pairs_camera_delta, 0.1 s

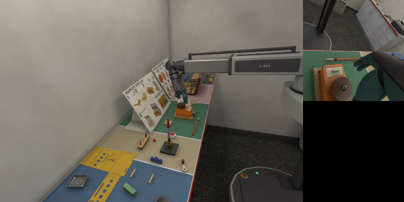R 198 -12 1097, 7 87 48, 35 43 -83, 93, tips 15 -10 122, 23 104 119, 6 102 123, -8 32 78, -18 32 71. Base. Camera 1413, -9 -90 -43

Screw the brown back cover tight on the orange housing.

position x=+0 y=+1 z=+1 rotation rx=+0.0 ry=-0.2 rz=-0.1 grip=-1 thumb thumb_x=+0 thumb_y=+4 thumb_z=+0 index index_x=+0 index_y=-3 index_z=+1 middle middle_x=+0 middle_y=-6 middle_z=+0 ring ring_x=+0 ring_y=+0 ring_z=-1 little little_x=+0 little_y=+0 little_z=+0 | base forward=+0 left=+0 turn_left=+0.0
